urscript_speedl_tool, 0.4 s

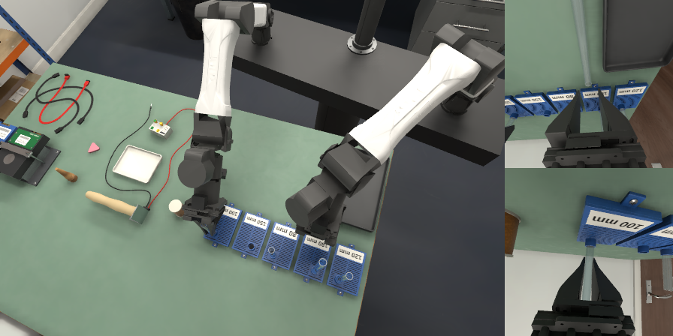R -174 680 152, -17 57 -80, 98 -1 -21, 13. L 91 684 174, -13 94 -31, 93 0 -37, 33. Camera 731, -9 90 42, 99 10 0

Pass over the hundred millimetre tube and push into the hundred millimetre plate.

speedl(in_tool([0.000, 0.000, 0.000, 0.00, 0.00, 0.00]), a=5) # right
rq_move(128) # right
speedl(in_tool([0.018, 0.003, 0.037, -0.02, 0.03, -0.01]), a=5) # left
rq_move(144) # left
